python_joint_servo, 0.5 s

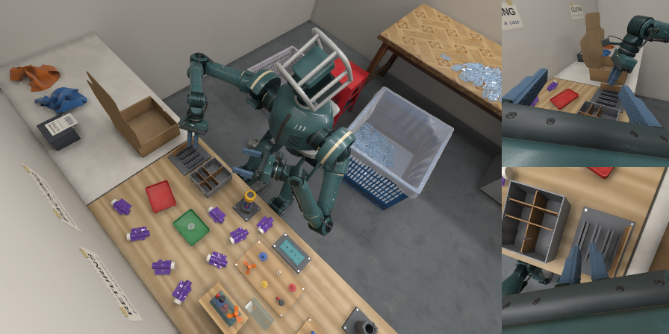R joints 85 71 -71 124 -92 80 23, 435 -247 121, 37 22 -90, 50 -87 -1, 14. L joints 44 30 -24 137 -118 58 -7, 401 12 277, 47 -88 -7, -84 -42 -34, 110. Torso joints 265. Base. Camera 784 319 1098, -41 -28 -87, -71 70 11
right.servo_j([1.492, 1.235, -1.234, 2.162, -1.613, 1.393, 0.409])
right.gripper.move(0.014)
left.servo_j([0.766, 0.516, -0.423, 2.390, -2.066, 1.018, -0.119])
left.gripper.move(0.110)
torso.move(0.265)
base.move(0.000, 0.000, 0.000)

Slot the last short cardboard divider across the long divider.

right.servo_j([1.494, 1.330, -1.224, 2.217, -1.716, 1.469, 0.739])
left.servo_j([0.767, 0.515, -0.423, 2.391, -2.066, 1.018, -0.118])
